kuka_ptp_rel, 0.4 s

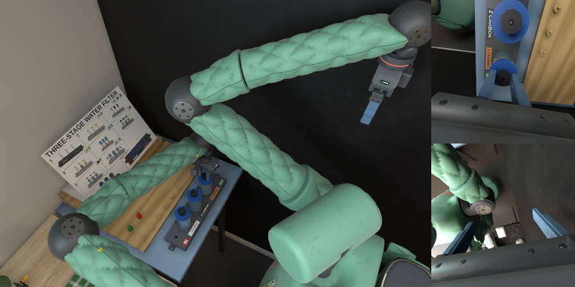R joints 124 -12 23 125 14 110 27, 103 -365 1522, 0 0 -100, 0 -100 0, 110. L joints 104 3 -100 106 -79 78 9, 550 -255 1016, 0 1 -100, 100 -4 0, 29. Torso joints 651. Base. Camera 133 316 2059, 34 -54 -77, -86 -51 -2

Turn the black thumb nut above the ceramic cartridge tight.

L: PTP_REL {A1 -2.22, A2 0.36, A3 2.00, A4 0.08, A5 -1.84, A6 2.27, A7 -44.49}
L: GRIP(22.7)
